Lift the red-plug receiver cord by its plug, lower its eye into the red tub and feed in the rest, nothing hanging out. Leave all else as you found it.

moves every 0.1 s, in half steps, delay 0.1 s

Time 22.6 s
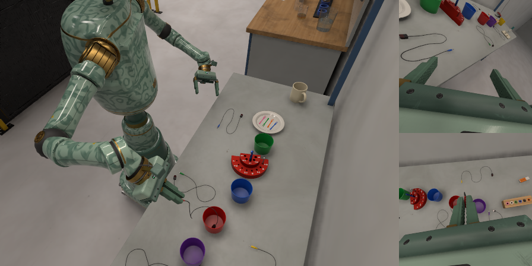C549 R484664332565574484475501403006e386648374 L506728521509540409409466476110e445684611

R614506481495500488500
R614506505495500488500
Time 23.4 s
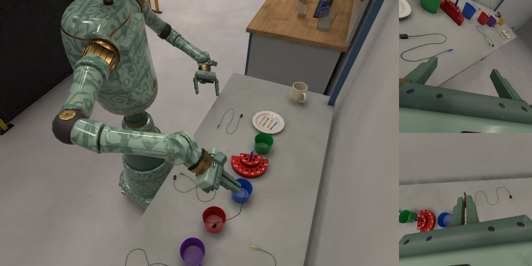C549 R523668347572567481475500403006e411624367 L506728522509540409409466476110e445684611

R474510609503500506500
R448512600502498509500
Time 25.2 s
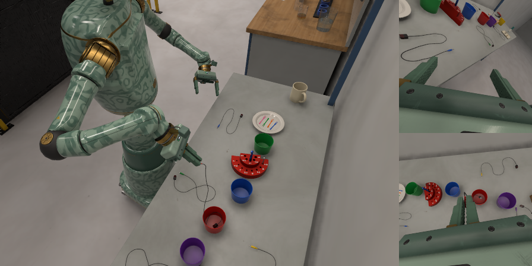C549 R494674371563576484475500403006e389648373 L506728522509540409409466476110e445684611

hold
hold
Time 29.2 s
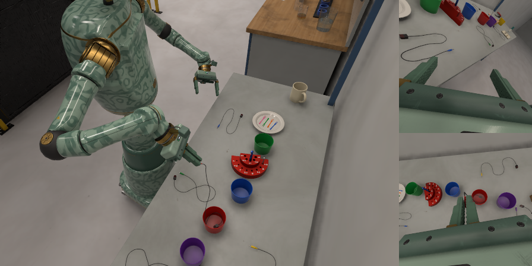C549 R494674371563576484475500403006e389648373 L506728522509540409409466476110e445684611

R455514420501498504500
R472520399
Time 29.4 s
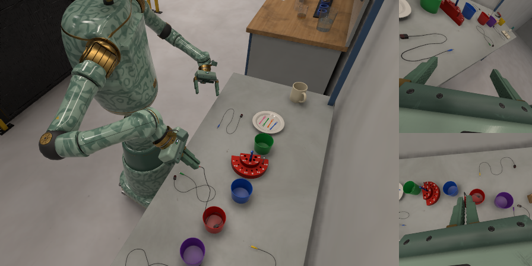C549 R492674368562576484475499403006e388649374 L506729522509540409409466476110e445684611

R511522399500500500500
R558526418497500497500
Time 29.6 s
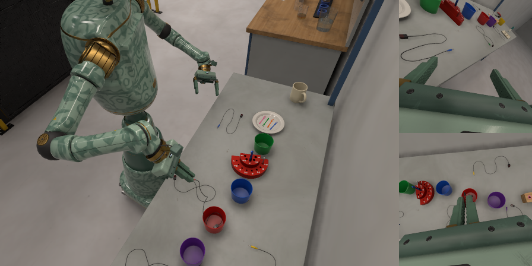C549 R488677355562577485476501403006e385652375 L506728522509540409409467476110e445684611

R590530444496500493500
R604532482496502490500
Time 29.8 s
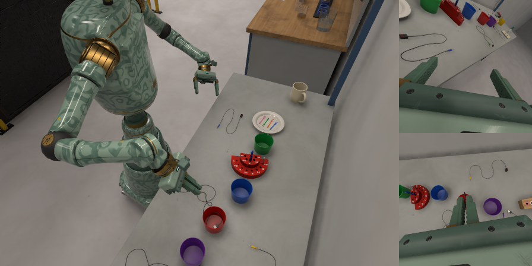C549 R496680347563576485477501403006e390649373 L506728521509540409409466476110e445684611

R604534514496502490500e581416473
R588532545496502493500e590362478
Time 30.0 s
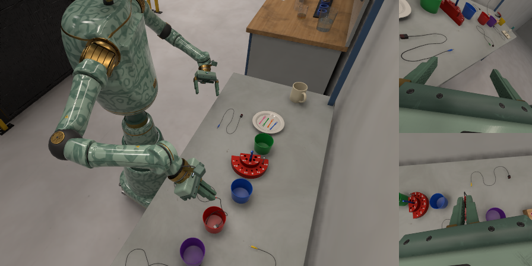C549 R507684346565574484476501403006e398645370 L506728521509540409409466476110e445684611

R565530570e598352493
R535534600e575408506
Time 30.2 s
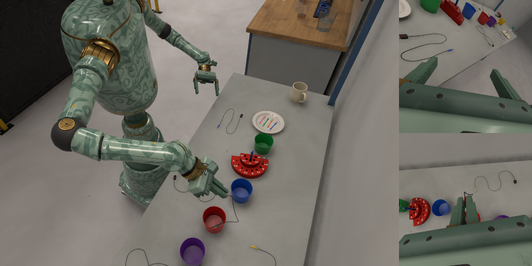C549 R516687351566573482475499403006e407631367 L506728521509540409409466476110e445684611

R508538617503498503500e542470505
R471532609504498504500e500510500
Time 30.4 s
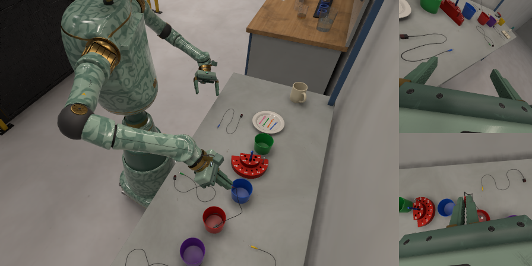C549 R519690359566573482475499403006e416620368 L506728522509540409409466476110e445684611

R441528593504498507500e462538494
R416526568502498509500e412598495
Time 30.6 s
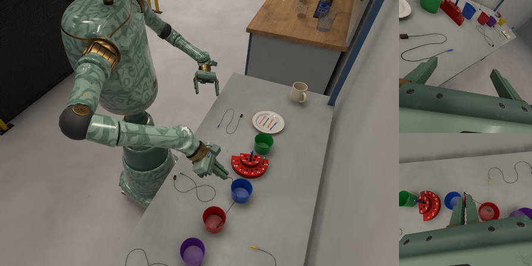C549 R515694373565574483475500403006e417620368 L506729522509540409409466476110e445684611

R400524544504498510500e382638512
R393524510505500512500e372624528
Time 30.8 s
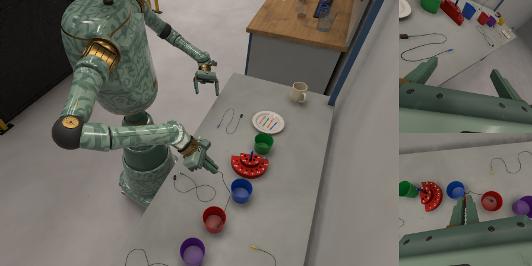C549 R508696378563576484475499403006e408629367 L506728522509540409409466476110e445684611

R392522478504500510500
R401522446501500510500
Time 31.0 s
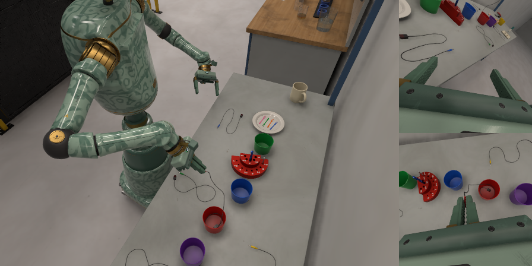C549 R494699379559579486476501403006e395643370 L506728522509540409409466476110e445684611

R418518426501500507500e417540542
R443518409e447528531
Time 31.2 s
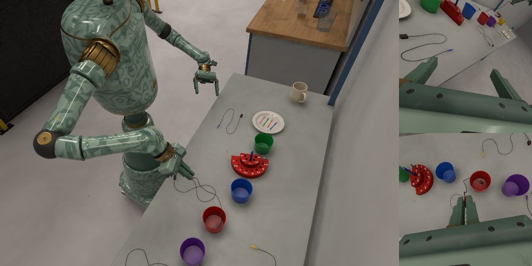C549 R484701373557581486476500403006e383649375 L506728522509540409409466476110e445684611

R468518398
R495518392
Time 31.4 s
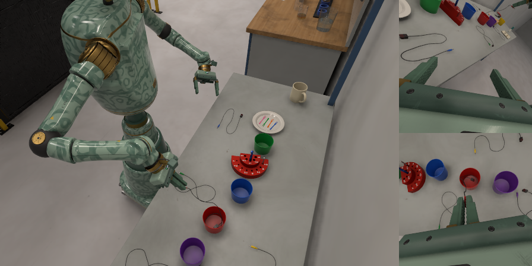C549 R479703363557581487476501403006e377652379 L506728522509540409409466476110e445684611

R521516395497500497500
R551514407496500493500
